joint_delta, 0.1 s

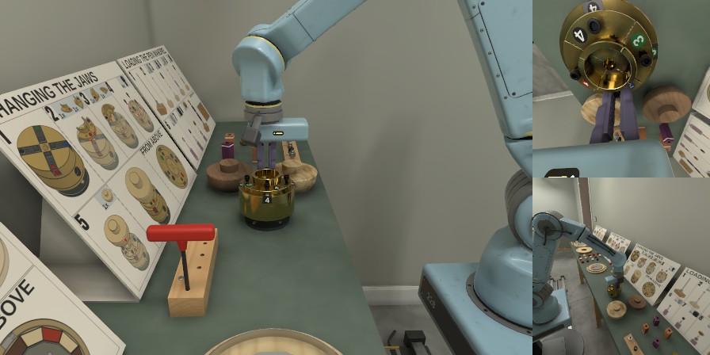R joints 29 20 9 108 -21 61 57, 482 -168 93, 0 0 -100, 100 -1 0, 8. Torso joints 434. Camera 493 474 350, -2 -92 -40, -100 3 -1

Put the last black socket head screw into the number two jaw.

R500500500500500500500510
